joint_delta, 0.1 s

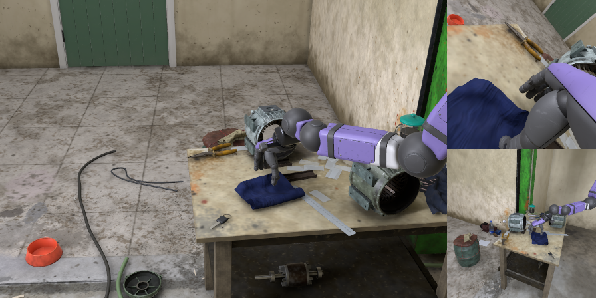R joints -1 15 76 28 -54 -1, 564 -65 618, 0 0 -100, 90 -44 0, 72, tips 15 4 122, 21 91 122, 4 91 123, -12 92 119, -28 91 103. Torso joints 159. Base. Camera -120 1038 1395, 53 -70 -48, -80 -60 0

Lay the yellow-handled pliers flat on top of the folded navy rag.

R496508542541457455501t500500500i500500500m500500500r499500501l500500500 B500500500
